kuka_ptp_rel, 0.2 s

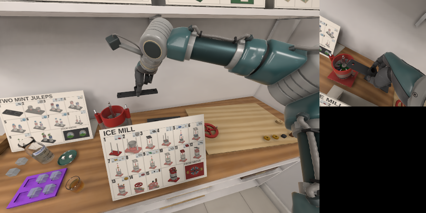R joints 119 23 -90 96 91 -68 67, 524 111 353, -7 23 -97, 96 28 0, 12, tips 16 29 124, 16 65 125, 7 45 62, -10 43 55, -22 42 51. Torso joints 634. Base. Head 3 37. Camera 140 2 569, 79 4 -61, 5 -100 0

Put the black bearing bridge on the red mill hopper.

PTP_REL {A1 0.50, A2 -7.20, A3 -0.44, A4 -4.14, A5 -0.96, A6 0.56, A7 2.95}
GRIP(0.2)
